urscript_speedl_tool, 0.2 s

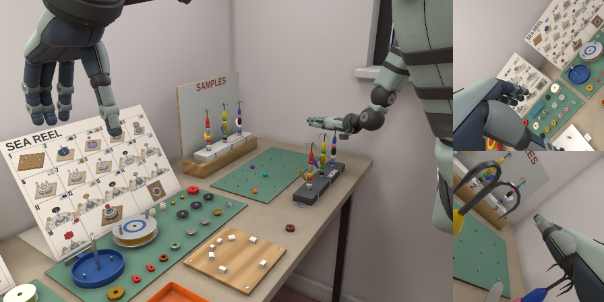R 318 399 1116, -25 88 40, -47 -47 74, 25, tips 47 87 62, 22 120 82, 4 129 86, -15 121 82. L -152 95 349, 1 100 -1, 81 -1 -59, 81, tips 13 10 103, 18 -89 104, 3 -89 105, -11 -90 102. Base. Camera 1294, -1 36 93, 100 3 0

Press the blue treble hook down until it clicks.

speedl(in_tool([-0.005, -0.020, 0.045, 0.00, 0.00, 0.00]), a=5) # right
rq_move(176) # right
set_thumb([0.000, 0.000, 0.000]) # right
set_index([0.000, 0.000, 0.000]) # right
set_middle([0.000, 0.000, 0.000]) # right
set_ring([0.000, 0.000, 0.000]) # right
speedl(in_tool([0.000, 0.000, 0.000, 0.00, 0.00, 0.00]), a=5) # left
rq_move(0) # left
set_thumb([0.000, 0.000, 0.000]) # left
set_index([0.000, 0.000, 0.000]) # left
set_middle([0.000, 0.000, 0.000]) # left
set_ring([0.000, 0.000, 0.000]) # left
set_base([0.000, 0.000, 0.00])
